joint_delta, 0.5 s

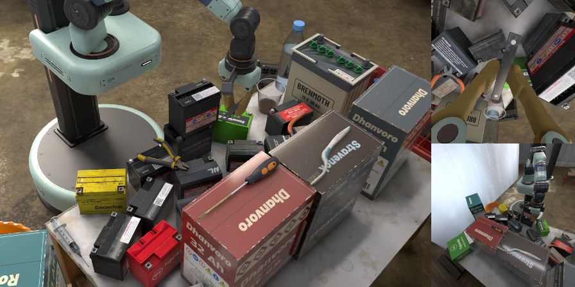R joints -26 45 77 0 58 106, 390 159 209, 1 1 -100, -99 -16 -1, 12. Torso joints 349. Camera 898 -480 915, -46 52 -72, 70 71 7

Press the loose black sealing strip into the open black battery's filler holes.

R489235735500537674497
